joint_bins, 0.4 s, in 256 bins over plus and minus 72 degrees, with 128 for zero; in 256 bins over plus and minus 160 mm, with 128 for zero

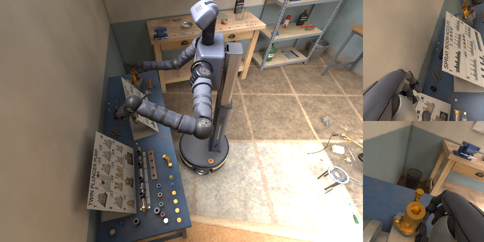R joints 40 9 -28 67 -19 -92 103, 677 -265 900, 32 -2 -95, 16 -98 7, 0, tips 18 35 106, 19 55 108, 7 44 64, -10 43 57, -22 41 52. L joints 111 99 -94 109 104 -71 -19, 419 460 1153, 0 0 -100, -88 48 0, 23, tips 17 -21 106, 16 -73 108, 6 -44 74, -10 -40 66, -21 -39 60. Torso joints 772. Base. Camera 44 1008 1860, 12 -62 -77, -99 -14 -4

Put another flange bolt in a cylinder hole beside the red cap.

128 128 128 127 128 128 128 1 128 128 128 128 128 128 128 128 128 128 128 128 128 128 128 128 128 128 128 128 128 128 61 128 128 128 128 128 128 128 128 128 128 128 128 128 128 128 128 128 128 128
